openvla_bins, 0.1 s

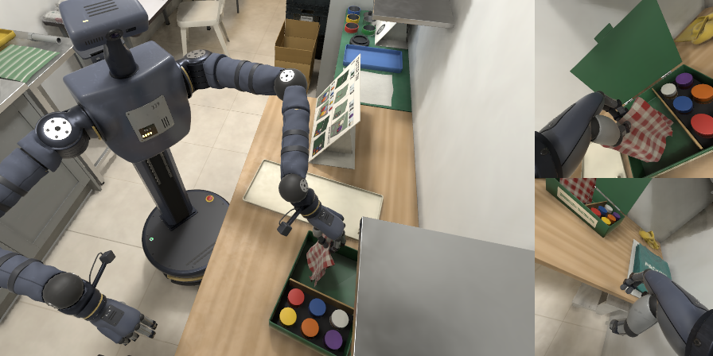R -335 379 797, 1 59 80, 92 31 -24, 60, tips 15 9 124, 23 84 125, 6 84 126, -10 40 66, -21 39 60. L 167 188 864, 8 62 78, -90 -30 33, 0, tips 19 -47 120, 25 -61 125, 6 -58 124, -10 -43 56, -22 -42 51. Base. Camera 1002, 0 -59 -81

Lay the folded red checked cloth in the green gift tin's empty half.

128 128 128 128 128 128 161 128 128 128 128 128 128 128 128 128 128 128 128 128 128 128 128 128 128 128 128 128 0 128 128 128 128 128 128 128 128 128 128 128 128 128 128 128 128 128 128
